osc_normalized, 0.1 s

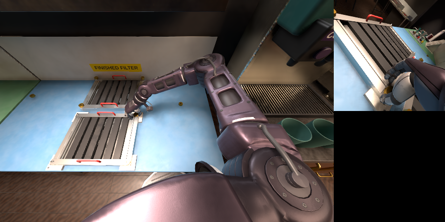R 480 32 45, 0 0 -100, 9 100 0, 31, tips 7 14 105, 20 58 106, 5 58 105, -8 34 55, -18 33 50. Base. Head -20 56. Camera 120 -27 572, 52 -19 -83, -34 -94 0

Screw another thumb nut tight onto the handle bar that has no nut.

[0.041, -0.053, -0.002, 0.000, 0.000, 0.000, 0.42, 0.000, 0.000, 0.000, 0.000, 0.007, 0.000, 0.000, 0.000, 0.000, 0.000, 0.000, 0.000, 0.000, 0.000, 0.000, 0.000, 0.000, 0.000, 0.000, 0.000]
